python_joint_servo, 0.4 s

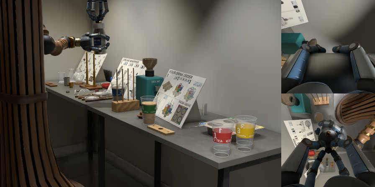R joints 20 101 -86 112 102 -89 -24, 538 63 574, 0 0 -100, -44 90 0, 33, tips 0 -26 179, 26 0 178, 0 26 179, -27 0 179. L joints 76 -45 -47 128 60 -86 138, 570 0 421, 71 -71 2, 49 51 71, 39, tips 0 32 174, 25 2 173, -3 -26 173, -25 -2 172. Torso joints 547. Base. Camera -1282 -1994 604, 72 66 -19, 68 -74 1
right.servo_j([0.346, 1.764, -1.503, 1.946, 1.774, -1.560, -0.416])
right.gripper.move(0.033)
right.move_thumb(0.000, -0.026, 0.179)
right.move_index(0.026, 0.000, 0.178)
right.move_middle(0.000, 0.026, 0.179)
right.move_ring(-0.027, 0.000, 0.179)
left.servo_j([1.334, -0.789, -0.824, 2.233, 1.045, -1.500, 2.405])
left.gripper.move(0.039)
left.move_thumb(0.000, 0.032, 0.174)
left.move_index(0.025, 0.002, 0.173)
left.move_middle(-0.003, -0.026, 0.173)
left.move_ring(-0.025, -0.002, 0.172)
torso.move(0.547)
base.move(0.000, 0.000, 0.000)

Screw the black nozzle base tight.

right.servo_j([0.342, 1.727, -1.475, 1.949, 1.746, -1.602, -1.002])
right.gripper.move(0.025)
right.move_thumb(0.000, -0.022, 0.179)
right.move_index(0.022, 0.000, 0.178)
right.move_middle(0.000, 0.021, 0.179)
right.move_ring(-0.022, 0.000, 0.179)
left.servo_j([1.333, -0.789, -0.827, 2.239, 1.034, -1.500, 2.412])
left.gripper.move(0.024)
left.move_thumb(-0.001, 0.007, 0.161)
left.move_index(0.008, -0.016, 0.165)
left.move_middle(0.017, -0.008, 0.164)
left.move_ring(-0.010, 0.018, 0.165)
